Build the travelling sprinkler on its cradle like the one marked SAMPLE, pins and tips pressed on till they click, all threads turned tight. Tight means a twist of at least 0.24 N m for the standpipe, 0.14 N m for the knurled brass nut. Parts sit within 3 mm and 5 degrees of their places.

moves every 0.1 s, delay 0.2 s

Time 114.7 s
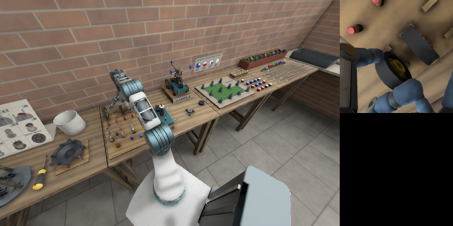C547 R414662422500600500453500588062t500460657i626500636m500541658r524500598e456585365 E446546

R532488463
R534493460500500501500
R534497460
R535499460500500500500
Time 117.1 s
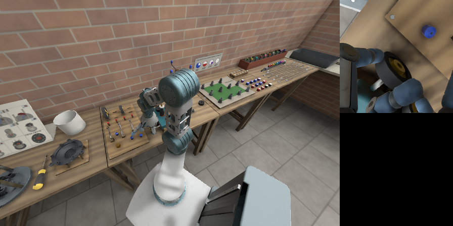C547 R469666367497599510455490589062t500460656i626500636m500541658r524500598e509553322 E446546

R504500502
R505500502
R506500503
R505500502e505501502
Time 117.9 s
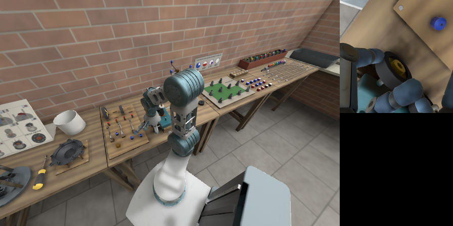C547 R473666369497599510455490589061t500460656i626500636m500541658r524500598e512553323 E446546

R506500502e504501500
R505499502e504501500
R505499502
R505500502
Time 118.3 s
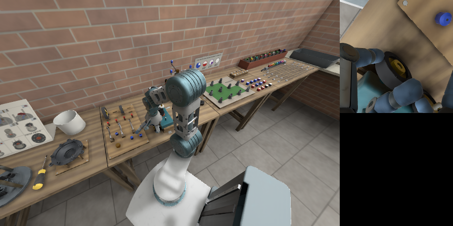C547 R475666370497599510455490589061t500460656i626500636m500541658r524500598e514553323 E446546

R505500502
R505499502
R505499502
R505500502
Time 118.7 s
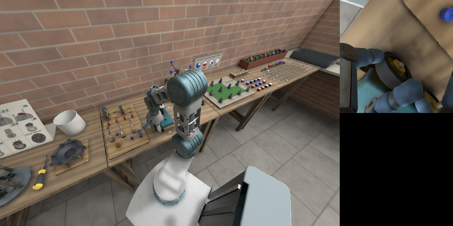C547 R477666371497599510455490589061t500460656i626500636m500541658r524500598e515554323 E446546

R505500502
R505499502
R504499501
hold
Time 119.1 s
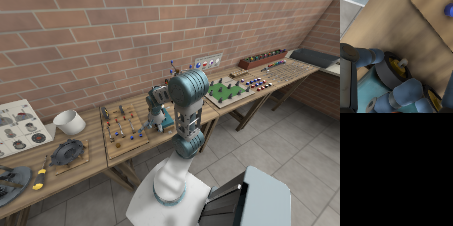C547 R480666372497599510455490589061t500460656i626500636m500541658r524500598e516554323 E446546

hold
Rt500493500m500508500
Rt500477499m500516500
Rt500473499m500517500
Rt500484499m500517499
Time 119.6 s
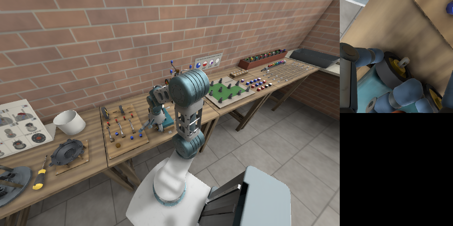C547 R480666372497599510455490589066t500458656i626500636m500543658r524500598e516554323 E446546

Rt500502501m500504500
Rt500509502m500498500
Rt500509502m500495500
Rm500496500
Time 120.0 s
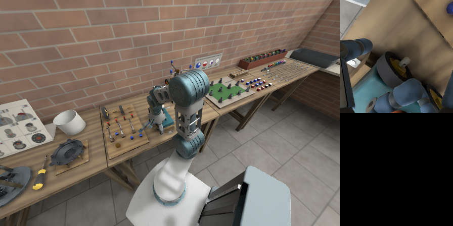C547 R480666372497599510455490589100t500440656i626500636m500559658r524500598e517554323 E446546

Rt500502500
hold
hold
R500495500
R499488500
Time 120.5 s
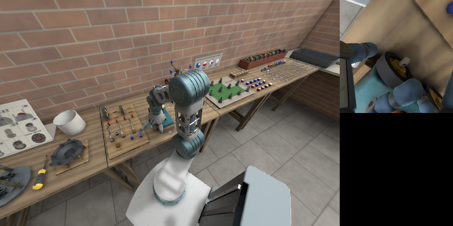C547 R480666372497599510455490589089t500446657i626500636m500554658r524500598e516554323 E446546

R499479500
R499473500
R499476500
R499484499
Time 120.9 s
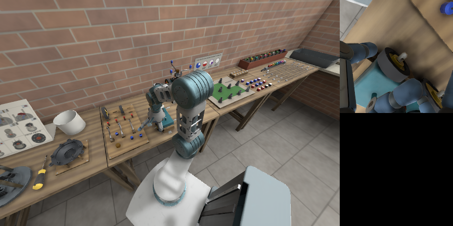C547 R480659372497599510455489588089t500446657i626500636m500554658r524500598e519553320 E446546

R499492500
hold
hold
hold
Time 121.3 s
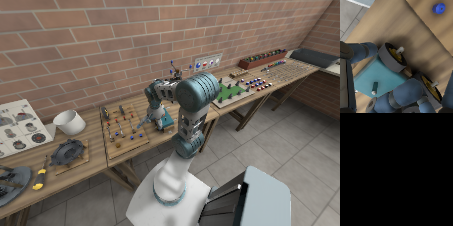C547 R480653372497599510455490588089t500446657i626500636m500554658r524500598e522553317 E446546

hold
R500495501t500506500i498500502m500494500r486500532
R498488503500499499500t500512500m500488500r419500566
R493479510501498498500t500512500m500488500r353500535
R488472518501496498500t500512500m500487500
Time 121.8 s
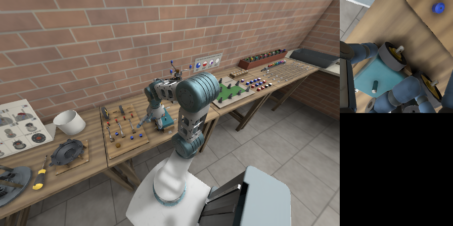C547 R480652372497599510454490588083t500449657i625500637m500552658r519500613e522553317 E446546

R481470526501494497500t500512500m500487500
R476473531501492495500t500512500m500487500
R467482531501492495500t500512500m500487500
R460491529501492495500t500504500m500496499
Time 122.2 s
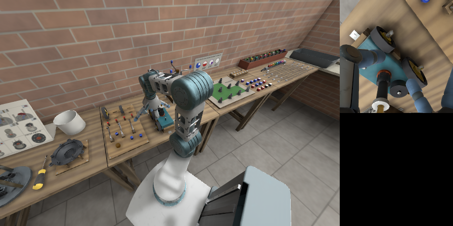C547 R473640381500599511448490585052t500465658i624500638m500536658r381500643e518553319 E446546

R456500524501492495500t500510496i497500503m500484494r501500500
R453507520501492495500t500505500i500500501m500494500r499500499
R452512517501493496500t500510496i498500502m500484494r502500501
R452515515501493496500t500520489i495500504m500471482r505500504e455516523
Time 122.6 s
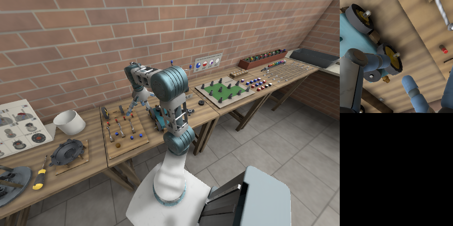C547 R457637392506599512437494578028t500476656i623500639m500523655r377500639e501555331 E446546

R454518514501493496500t500504499i499500500m500494498r500500501
R456520513501494497500t500508497i497500503m500488494r502500502
R460523512501495497500t500488507i504500496m500518510r496500497
R468524509501495498500m500516508
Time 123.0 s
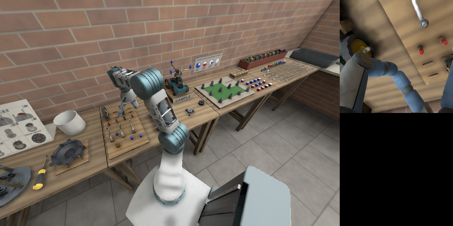C547 R437644399511599513430498571000t500488652i620500641m500506649r379500640e481561341 E446546

R481520506501497499500
R492514503
R497507501
hold
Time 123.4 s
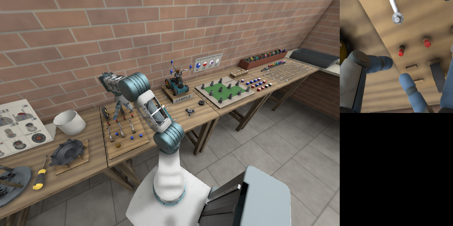C547 R426653402513598514426500567024t500478657i624500638m500521657r376500638e467568346 E446546

R500500499500499500500
R501500500
hold
hold
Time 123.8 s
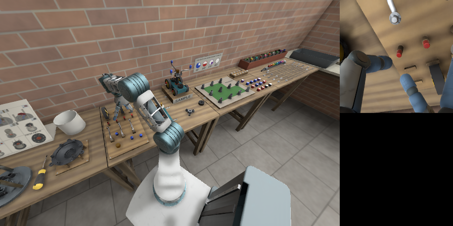C547 R425654402513598514426500567026t500478657i624500638m500522657r376500638e466569347 E446546

hold
R500506500
R500513500
R500523500
R500529500
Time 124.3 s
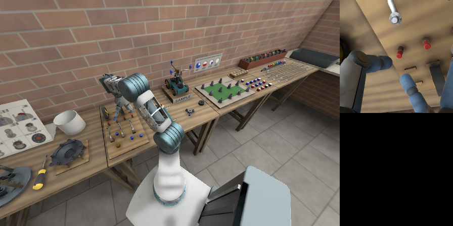C547 R425656402513598514425500567026t500478657i624500638m500522657r376500638e466569347 E446546

R500526500
R500517500
R500509500
hold
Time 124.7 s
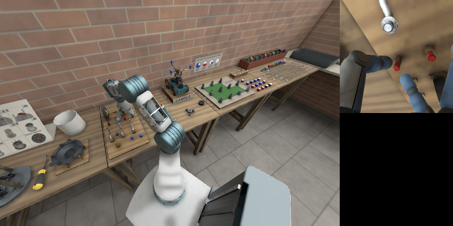C547 R425666402513598514426500567026t500478657i624500638m500522657r376500638e464572349 E446546

R500500500
hold
Rt500505500m500495500
Rt500504500m500497499
Rt500509496i498500502m500486493r503500502
Rt500505500i500500499m500496500r501500500
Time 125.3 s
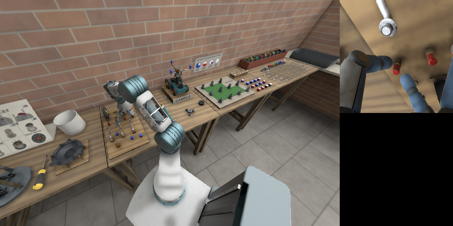C547 R425668402513598514425500567024t500478657i624500638m500522657r376500638e464573350 E446546

Rt500503501
Rt500498501i501500499m500503502
Rt500509495i498500502m500485493r500500501
Rt500519489i494500505m500472482r503500503
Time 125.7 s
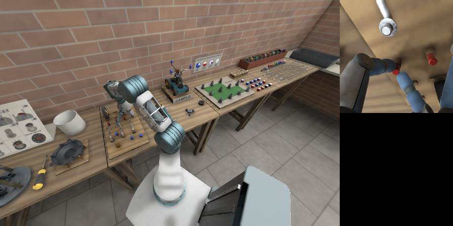C547 R425668402513598514425500567011t500485657i624500639m500515656r377500639e464573350 E446546

Rt500522487i493500506m500468478r506500505
Ri493500506r507500506
Ri493500505r507500505
Ri493500505r507500505
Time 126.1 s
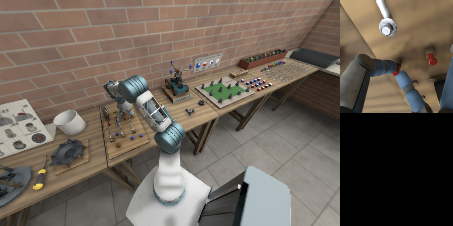C547 R425668402513598514426500567005t500488655i619500642m500512655r379500641e464573350 E446546

Ri493500505r507500505
Ri493500505r507500505
Ri493500505r507500505
Rr507500504
